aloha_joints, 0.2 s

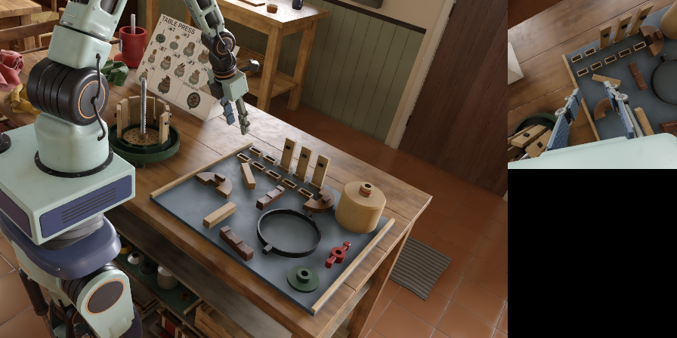R joints -16 28 -17 121 21 11 -10, 541 -11 199, 37 -6 -93, -15 -99 0, 54. Torso joints 457. Base. Camera -375 -702 830, 69 45 -56, 63 -77 15
[-0.273, 0.486, -0.303, 2.117, 0.373, 0.190, -0.173, 0.39, 0.457, 0.000, 0.000, 0.000]

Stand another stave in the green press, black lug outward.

[-0.037, 0.582, -0.170, 1.938, 0.368, 0.258, -0.346, 0.39, 0.457, 0.000, 0.000, 0.000]
